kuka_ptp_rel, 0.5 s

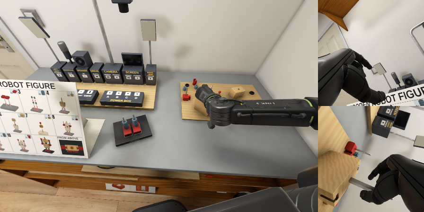R joints 91 73 -113 135 1 -72 28, 501 -324 954, 53 -72 -45, 80 59 0, 15, tips 13 20 104, 13 59 105, 5 37 61, -8 33 54, -18 33 49. L joints 141 111 -117 137 47 -38 55, 460 361 1176, 78 -19 -60, -62 -13 -77, 36, tips 13 -6 104, 13 -73 105, 5 -37 62, -8 -34 55, -18 -33 50. Torso joints 684. Base. Head -12 48. Camera 129 -17 1353, 65 -14 -74, -21 -98 0

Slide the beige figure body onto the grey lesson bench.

R: PTP_REL {A1 4.62, A2 1.08, A3 4.86, A4 3.64, A5 17.47, A6 0.34, A7 -1.51}
R: GRIP(15.1)
L: GRIP(36.5)
